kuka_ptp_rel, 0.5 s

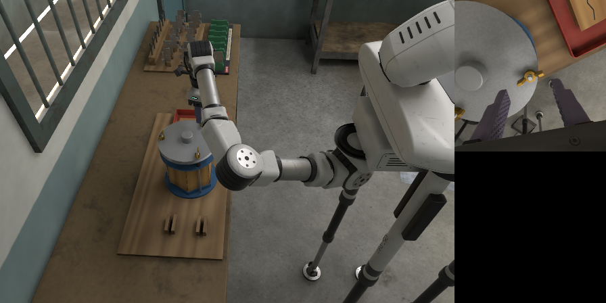R joints -25 108 72 97 69 105 -60, 669 -214 1081, 0 0 -100, -30 -95 0, 53. Torso joints 599. Camera 585 653 1829, 0 -68 -73, -100 -2 1

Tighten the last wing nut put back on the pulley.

PTP_REL {A1 -10.03, A2 1.25, A3 -10.44, A4 15.61, A5 -9.16, A6 1.73, A7 -9.35}
GRIP(110.0)
